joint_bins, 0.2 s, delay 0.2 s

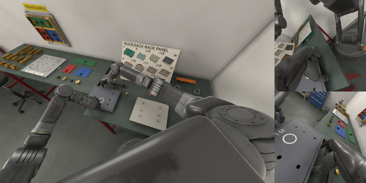R joints 53 7 -52 54 63 -58 -24, 571 13 869, -10 7 -99, 59 81 0, 51, tips 15 2 125, 15 91 125, 6 44 74, -10 40 66, -22 39 60. L joints 36 27 -38 84 79 -95 -94, 411 133 870, 10 -7 -99, 59 80 0, 51, tips 15 -2 124, 15 -92 125, 6 -44 74, -10 -40 66, -22 -39 60. Torso joints 383. Base. Head -23 55. Camera 60 -27 1464, 53 -22 -82, -39 -92 0

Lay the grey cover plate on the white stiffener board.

127 129 128 131 127 128 130 135 128 128 128 128 128 128 128 128 128 128 128 128 128 128 128 130 126 128 125 128 128 127 134 128 128 128 128 128 128 128 128 128 128 128 128 128 128 128 128 128 128 128 128 128
